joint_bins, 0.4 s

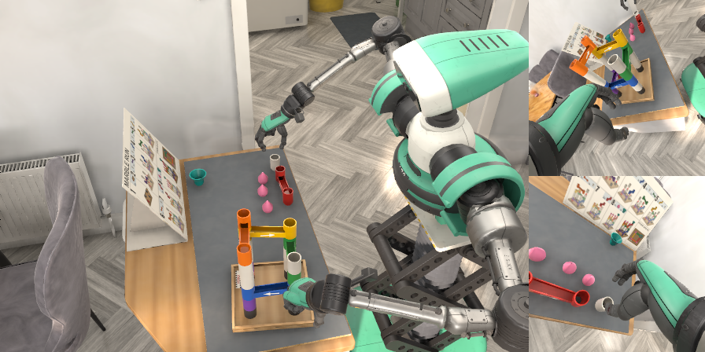R joints 61 112 -78 123 61 -31 42, 389 -464 851, 0 1 -100, 99 -16 0, 46, tips 15 17 124, 24 77 126, 6 77 126, -10 40 66, -22 39 59. L joints 77 81 -69 108 114 -65 -49, 454 284 935, 1 0 -100, -34 94 0, 46, tips 15 -16 124, 24 -77 125, 7 -77 125, -10 -40 66, -22 -39 60. Torso joints 224. Base. Camera 647 967 1942, -12 -76 -64, -98 19 -4

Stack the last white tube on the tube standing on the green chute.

122 126 118 115 126 146 123 122 128 128 128 128 128 128 128 128 128 128 128 128 128 128 128 128 128 128 128 128 128 128 124 128 128 128 128 128 128 128 128 128 128 128 128 128 128 128 128 128 128 128
